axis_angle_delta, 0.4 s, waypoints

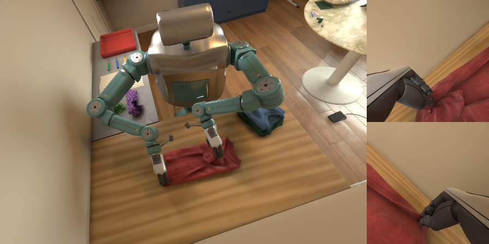R 641 -134 26, 43 9 -90, 88 19 43, 0, tips 16 40 125, 22 53 126, 3 48 125. L 537 103 43, 36 16 -92, -84 -37 -40, 0, tips 12 -40 124, 18 -53 126, 5 -53 126. Base. Camera 854 36 818, -55 -9 -83, 1 99 -12

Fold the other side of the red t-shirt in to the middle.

right position: 0.0 0.0 0.1; rotation: -0.25 0.97 0.00 2.0; gripper: 3.8; thumb: 0.0 -2.0 -0.1; index: -0.1 2.0 -0.2; middle: 0.1 2.4 0.0
left position: 0.0 0.0 0.1; rotation: -0.37 0.82 -0.44 2.2; gripper: 4.6; thumb: 0.3 2.4 -0.1; index: 0.3 -2.4 -0.1; middle: -0.1 -2.4 -0.1
base: 0.0 0.0 0.0
